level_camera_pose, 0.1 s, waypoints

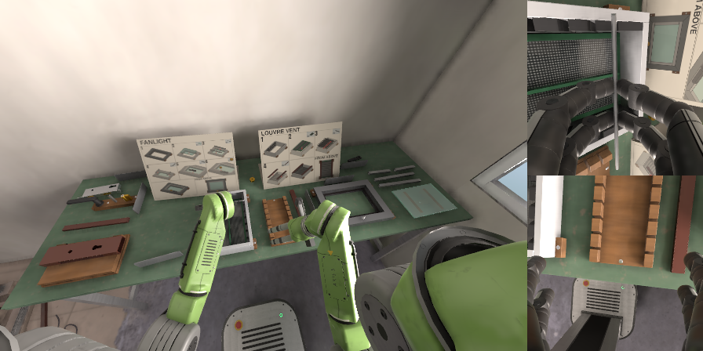R 99 608 260, -21 93 29, 95 13 29, 126, tips 18 -74 147, 18 74 147, -18 74 147, -18 -74 147. L -163 636 395, -14 82 55, -10 -57 82, 0, tips 19 7 146, 18 -8 146, -18 -6 147, -18 9 146. Base. Camera 746, 0 76 65, 100 0 0
R525652315479593529595513529126t500500500i500500500m500500500r500500500 L459659349486582555490443582000t500500500i500500500m500500500r500500500 B500500500

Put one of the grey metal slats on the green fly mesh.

L459662350485582556489443581000t500487494i500520490m500519490r500482491 B501499500
